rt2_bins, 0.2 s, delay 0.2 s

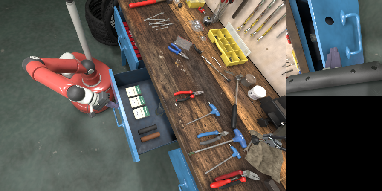R 467 -241 166, 72 33 -61, -43 -48 -76, 0. Camera 653 -478 930, -9 44 -90, 90 43 12

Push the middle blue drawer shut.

0 156 156 128 128 128 128 255
